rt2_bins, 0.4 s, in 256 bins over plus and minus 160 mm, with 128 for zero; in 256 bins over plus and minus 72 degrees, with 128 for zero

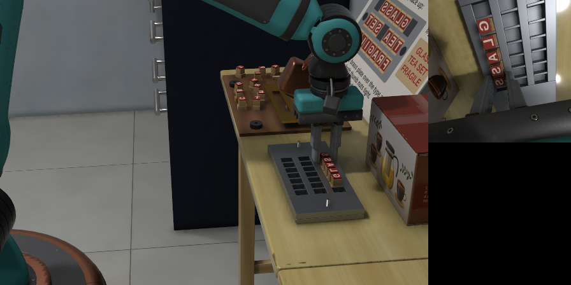R 724 44 36, 0 0 -100, -98 -18 0, 21. Camera 613 -1014 606, -7 88 -46, 100 7 -2

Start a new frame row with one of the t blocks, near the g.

0 127 130 144 128 128 128 206
